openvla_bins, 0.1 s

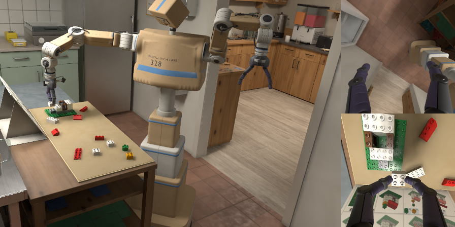R -688 -66 1879, -9 92 38, 60 35 -72, 24, tips 0 -20 145, 0 22 146. L 416 -145 1603, -9 92 39, -97 -17 19, 126, tips 0 75 146, 0 -74 147. Base. Camera 831, 9 -92 -38

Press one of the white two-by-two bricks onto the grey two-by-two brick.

128 128 128 128 128 128 19 128 128 128 128 128 128 128 128 128 128 128 128 255 128 128 128 128 128 128 123 124 125
